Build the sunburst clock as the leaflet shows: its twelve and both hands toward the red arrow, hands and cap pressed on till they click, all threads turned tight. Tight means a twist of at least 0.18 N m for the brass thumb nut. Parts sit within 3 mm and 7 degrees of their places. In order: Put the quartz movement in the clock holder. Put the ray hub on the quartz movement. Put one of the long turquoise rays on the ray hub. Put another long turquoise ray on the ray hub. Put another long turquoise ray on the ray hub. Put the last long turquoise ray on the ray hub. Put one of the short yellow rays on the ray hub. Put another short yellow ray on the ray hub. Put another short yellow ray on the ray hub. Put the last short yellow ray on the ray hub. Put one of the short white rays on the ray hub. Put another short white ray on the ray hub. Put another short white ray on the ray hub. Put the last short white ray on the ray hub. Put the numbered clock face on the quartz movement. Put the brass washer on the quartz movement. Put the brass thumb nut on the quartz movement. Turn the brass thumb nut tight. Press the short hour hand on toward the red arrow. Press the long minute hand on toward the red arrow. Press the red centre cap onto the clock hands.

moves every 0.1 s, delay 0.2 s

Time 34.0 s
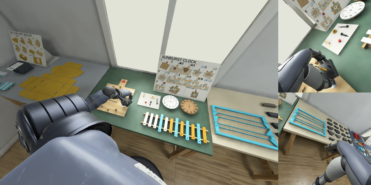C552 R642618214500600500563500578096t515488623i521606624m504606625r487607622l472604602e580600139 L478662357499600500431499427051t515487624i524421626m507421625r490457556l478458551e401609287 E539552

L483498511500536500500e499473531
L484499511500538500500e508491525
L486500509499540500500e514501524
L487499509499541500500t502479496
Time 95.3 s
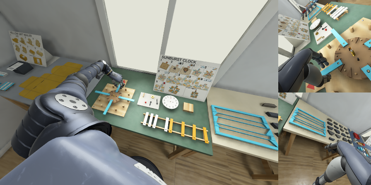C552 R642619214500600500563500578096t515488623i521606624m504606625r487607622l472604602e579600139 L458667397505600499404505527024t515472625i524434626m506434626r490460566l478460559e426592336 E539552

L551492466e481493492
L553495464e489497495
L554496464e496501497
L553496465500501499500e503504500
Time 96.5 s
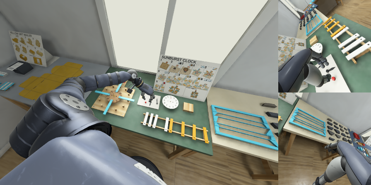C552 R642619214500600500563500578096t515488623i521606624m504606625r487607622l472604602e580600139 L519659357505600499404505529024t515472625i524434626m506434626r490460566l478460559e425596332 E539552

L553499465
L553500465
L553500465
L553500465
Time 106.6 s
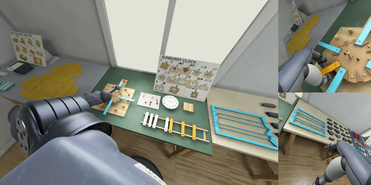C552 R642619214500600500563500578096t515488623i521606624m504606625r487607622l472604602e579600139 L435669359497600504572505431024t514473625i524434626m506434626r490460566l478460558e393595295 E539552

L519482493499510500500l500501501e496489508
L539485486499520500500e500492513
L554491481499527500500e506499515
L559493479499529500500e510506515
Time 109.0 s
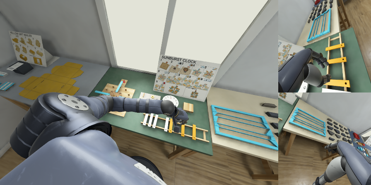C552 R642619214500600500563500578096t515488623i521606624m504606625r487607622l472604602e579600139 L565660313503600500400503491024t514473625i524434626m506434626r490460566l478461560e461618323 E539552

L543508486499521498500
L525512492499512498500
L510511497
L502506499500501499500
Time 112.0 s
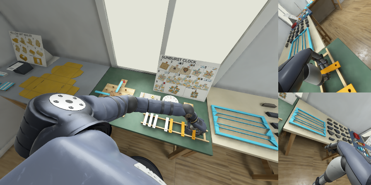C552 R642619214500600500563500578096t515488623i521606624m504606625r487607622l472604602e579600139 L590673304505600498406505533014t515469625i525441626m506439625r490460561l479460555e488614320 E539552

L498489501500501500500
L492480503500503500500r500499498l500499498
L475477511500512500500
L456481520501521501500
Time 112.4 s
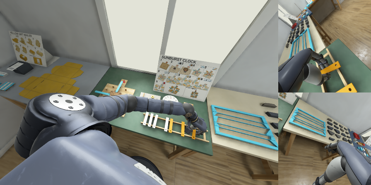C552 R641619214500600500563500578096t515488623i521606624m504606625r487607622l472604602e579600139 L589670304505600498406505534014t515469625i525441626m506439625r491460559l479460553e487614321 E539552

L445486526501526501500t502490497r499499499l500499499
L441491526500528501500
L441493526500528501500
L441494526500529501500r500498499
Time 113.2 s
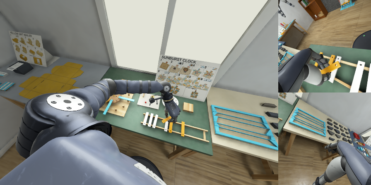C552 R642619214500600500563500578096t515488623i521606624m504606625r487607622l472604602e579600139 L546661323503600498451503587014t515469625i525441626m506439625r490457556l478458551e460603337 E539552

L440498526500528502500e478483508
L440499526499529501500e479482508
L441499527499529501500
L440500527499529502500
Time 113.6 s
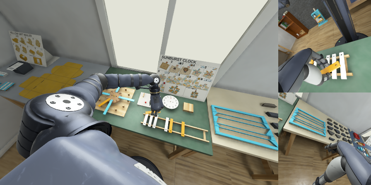C552 R642619214500600500563500578096t515488623i521606624m504606625r487607622l472604602e579600139 L521660334501600498490502600014t515469625i525441626m506439625r490457556l478458551e450597341 E539552

L440500527499529501500
L440501526499528501500
L440501526500528501500
L441502526500528501500
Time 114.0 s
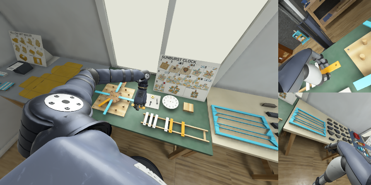C552 R642619214500600500563500578096t515488623i521606624m504606625r487607622l472604602e580600139 L496659345499600496532504595014t515469625i525441626m506439625r490457556l478458551e440590342 E539552

L445504525499527501500
L452506521499523501500
L469511514499515501500
L486515506500507501500e501500500
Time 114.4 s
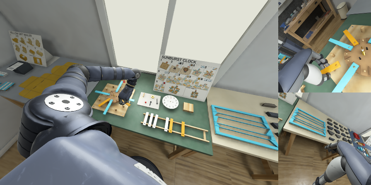C552 R642619214500600500563500578096t515488623i521606624m504606625r487607622l472604602e580600139 L472660356498600496565504576014t515469625i525441626m506439625r490457556l478458551e430584341 E539552

L496511502
L500504501
hold
hold
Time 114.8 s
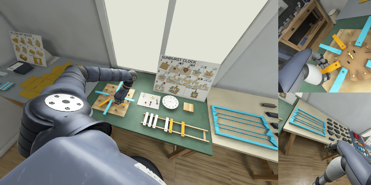C552 R642619214500600500563500578096t515488623i521606624m504606625r487607622l472604602e579600139 L466665358496600496572505569014t515469625i525441626m506439625r490457556l478458551e429584341 E539552

L499503499500497500500
L500506499500493500500
L500508499
L500508500
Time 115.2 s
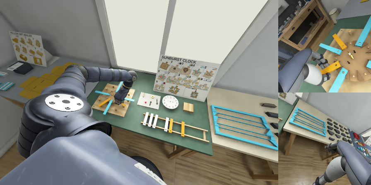C552 R642619214500600500563500578096t515488623i521606624m504606625r487607622l472604602e579601139 L466666358496600496570505571014t515469625i525441626m506439625r490457556l478458551e429584341 E539552

L500505500
hold
hold
Lt501495499i499503500m500502500
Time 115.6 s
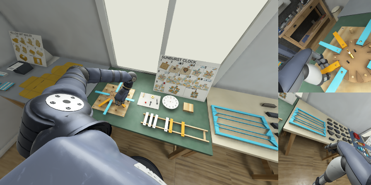C552 R642619214500600500563500578096t515488623i521606624m504606625r487607622l472604602e579601139 L466669358497600496568505573014t515469624i525440626m506439625r490457556l478458551e430585340 E539552

Lt500499500i500500501m500501500
Lt500502500i500499500m500499500
Lt500503500i500497499m500497499
Lt500504500i500496499m500496500
Lt500504500i500496500m500496500
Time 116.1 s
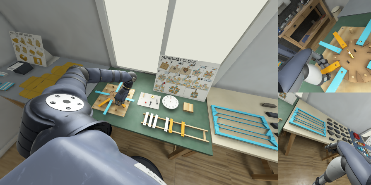C552 R642619214500600500563500578096t515488623i521606624m504606625r487607622l472604602e579601139 L466668358497600496568505573016t515470625i525439627m507438626r490457556l478458551e429585341 E539552

Lt500501500i500495500r500501504l500501503
Li499497500
Lr500502507l501502506
Ll500501504
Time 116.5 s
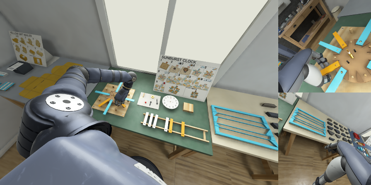C552 R642619214500600500563500578096t515488623i521606624m504606625r487607622l472604602e579600139 L466669358497600496568505573024t515474625i525435626m507434625r490457557l478459551e430585340 E539552

Lr500500503l500500502
Li500501500r500500502l500500502
Lr500500502l501501503
hold
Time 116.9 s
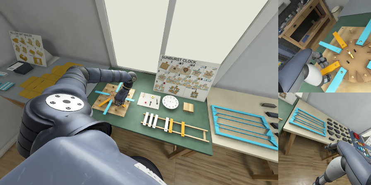C552 R642619214500600500563500578096t515488623i521606624m504606625r487607622l472604602e579601139 L466669358497600496568505573025t515473625i524433626m507434625r490459563l478460557e430585340 E539552

Lr500500502
L501495499500499500500
L504486498500497500500
L517481492500491500500
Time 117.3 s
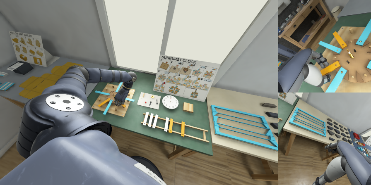C552 R642619214500600500563500578096t515488623i521606624m504606625r487607622l472604602e579600139 L466668358496600496568505573024t515473625i524434626m507434625r490459566l479461560e430585340 E539552

L536484483501481500500
L550490477501473500500
L555493475501470500500
L556495475501469500500e516510502
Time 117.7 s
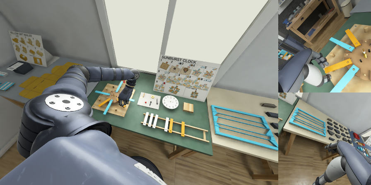C552 R642619214500600500563500578096t515488623i521606624m504606625r487607622l472604602e580601139 L477662353497600497552504585024t515473625i524434626m507434625r490459566l479461560e430585341 E539552

L556497474501469499500e515510501
L556497474500469499500e514511499
L556498474500469499500e514512498
L557499474500469499500
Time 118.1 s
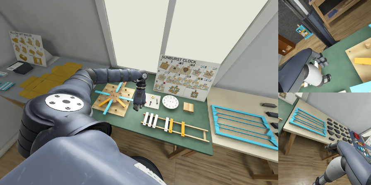C552 R642619214500600500563500578096t515488623i521606624m504606625r487607622l472604602e580600139 L500660342498600497510503599024t515473625i524434626m507434625r490459566l479461560e437589342 E539552

L557499474500469498500
L557500474500469498500
L557501474501469499500
L557501474501469499500
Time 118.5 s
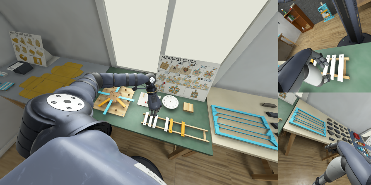C552 R641619214500600500563500578096t515488623i521606624m504606625r487607622l472604602e579600139 L524659332500600497466503594024t515473625i524434626m507434625r490459566l479461560e444595341 E539552

L557502474500468498500
L557503474500468498500e524514493
L556503473500469498500
L554504475500471498500
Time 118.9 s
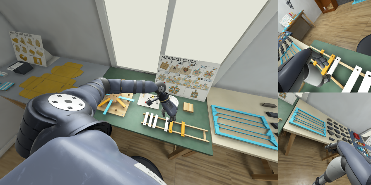C552 R642619214500600500563500578096t515488623i521606624m504606625r487607622l472604602e580600139 L548660321502600497428503569024t515473625i524434626m507434625r490459566l479461560e453601338 E539552

L549506477500473498500
L538509483500479498500
L521513490500488499500
L508513496501495499500
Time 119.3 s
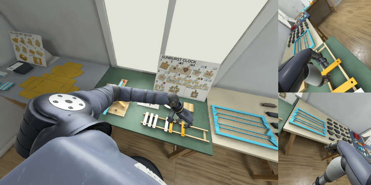C552 R641618214500600500563500578096t515488623i521606624m504606625r487607622l472604602e579600139 L570661311504600498406504535024t515473625i524434626m507434625r490459566l479461560e466608333 E539552

hold
hold
L500501500
L500501500
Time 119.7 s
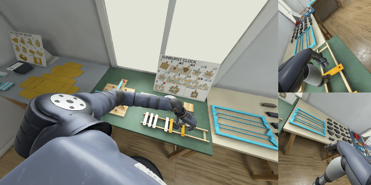C552 R642618214500600500563500578096t515488623i521606624m504606625r487607622l472604602e580600139 L574665309505600498404505528024t515473625i524434626m507434625r490459566l479461560e470612329 E539552

L500506500
L499514500
L499519500
L500516500
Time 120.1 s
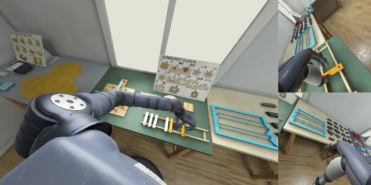C552 R642619214500600500563500578096t515488623i521606624m504606625r487607622l472604602e580600139 L573667309505600499404505528024t515473625i524434626m507434625r490459566l479461560e470613328 E539552

L500511500
hold
hold
hold
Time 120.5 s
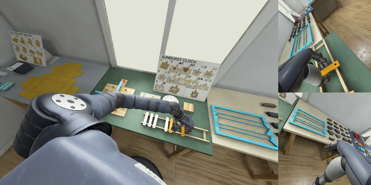C552 R642619214500600500563500578096t515488623i521606624m504606625r487607622l472604602e579600139 L573673309505600499404505528024t515473625i524434626m507434625r490459566l479461560e470614326 E539552

hold
Lt500495500i500506500m500504500
Lt500494500m500505500
Lt500494500i500507500m500505500
Li500507500m500505500
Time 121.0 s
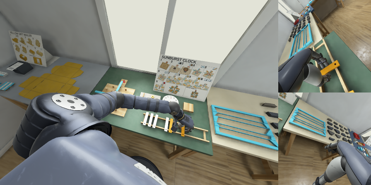C552 R642618214500600500563500578096t515488623i521606624m504606625r487607622l472604602e580600139 L573673309505600499404505528020t515471625i524437626m507436625r490459566l479461560e470614326 E539552

Lt500497499i500503499m500501500
Lt501492498i499504498m499502499r500500499l500499499
Lt501488496i499504497m499503498r500500497l501500497
hold
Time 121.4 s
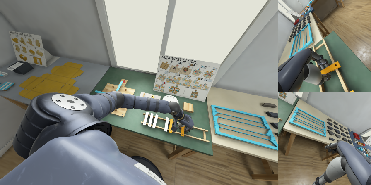C552 R642618214500600500563500578096t515488623i521606624m504606625r487607622l472604602e580600139 L573673309505600499404505528015t515470625i524440626m507439626r490459566l479461560e470614326 E539552

Lt501489497i499506498m500505498r500500497l501500497
Lr500500497l500500497
hold
L500498500r500500497l500500498
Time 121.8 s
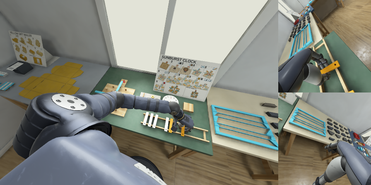C552 R642618214500600500563500578096t515488623i521606624m504606625r487607622l472604602e580600139 L573673309505600499404505528014t515468624i524440625m506438625r490459563l479461556e470614326 E539552

L498489501r500500497l500499498
L494480505500501500500
L478478517500503500500r500499497l500499498
L462481529500506500500
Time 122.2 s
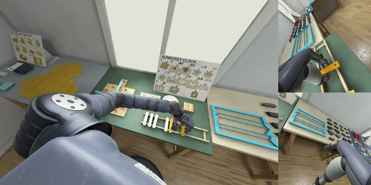C552 R641619214500600500563500578096t515488623i521606624m504606625r487607622l472604602e579600139 L573670309505600499404505528014t515468625i524440625m506439625r490459559l479460553e470614327 E539552

L452486536500507500500
L450490538499507500500r499499499l500499499
L449494538499507501500
L450495538500507501500
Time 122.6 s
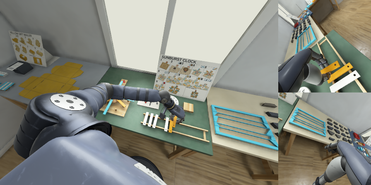C552 R642618214500600500563500578096t515488623i521606624m504606625r487607622l472604602e580600139 L557663321505600499407505536014t515468625i524440625m506439625r490459557l479460552e457607334 E539552

L450496538500508500500
L449497538499508500500
L449497539500507500500
L449498539500507501500
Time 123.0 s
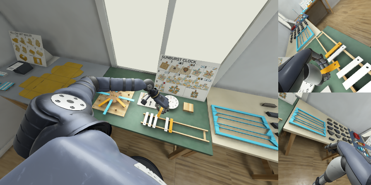C552 R642619214500600500563500578096t515488623i521606624m504606625r487607622l472604602e579600139 L535661338505600498411505546014t515468625i524440625m506439625r490458556l478459551e439598337 E539552

L449498538500507501500
L450498538500507500500e483484500
L450500538500508500500
L449500539500508501500
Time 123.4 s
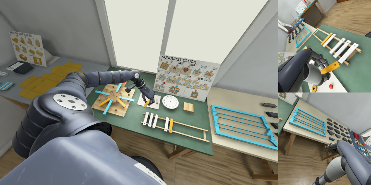C552 R642618214500600500563500578096t515488623i521606624m504606625r487607622l472604602e580600139 L514659354505600497416505554014t515468625i524440625m506439625r490458556l478459551e427591337 E539552

L449501538500507501500
L450500538500507500500
L450501538500508501500
L450502538500507501500
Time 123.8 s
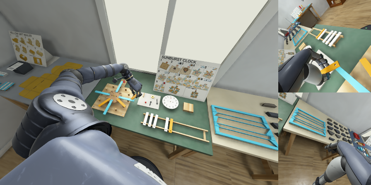C552 R642619214500600500563500578096t515488623i521606624m504606625r487607622l472604602e580600139 L492660370505600497423506563014t515468625i524440625m506439625r490458556l478459551e423587336 E539552

L454505535500507501500
L460507530500506501500
L476511519501504501500
L490515508501502501500
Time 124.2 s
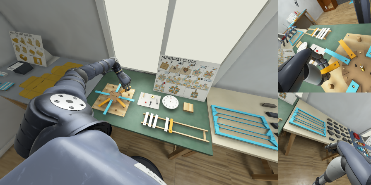C552 R642619214500600500563500578096t515488623i521606624m504606625r487607622l472604602e580600139 L472661385505600496429506571014t515468625i524440625m506439625r490458556l478459551e428587339 E539552

L498511502
L500504500
hold
hold
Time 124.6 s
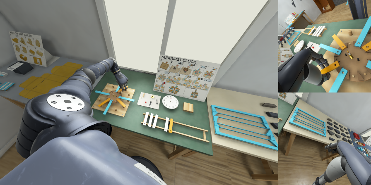C552 R641619214500600500563500578096t515488623i521606624m504606625r487607622l472604602e579600139 L467665389504600496431506572014t515468625i524440625m506439625r490458556l478459551e436589341 E539552

hold
hold
L500504501500497500500
L500507501500495500500
L500508500
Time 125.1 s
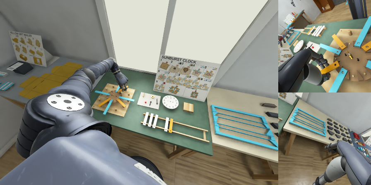C552 R642619214500600500563500578096t515488623i521606624m504606625r487607622l472604602e580600139 L467665389504600496431505572014t515468625i524440625m506439625r490458556l478459551e436589341 E539552

L500507500
hold
hold
hold
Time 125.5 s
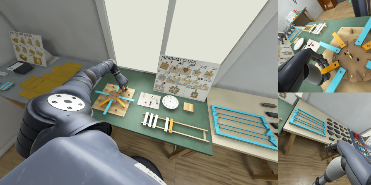C552 R642619214500600500563500578096t515488623i521606624m504606625r487607622l472604602e580600139 L467668389504600497428505569014t515468625i524440625m506439625r490458556l478459551e437591341 E539552

hold
hold
hold
L499501500
hold
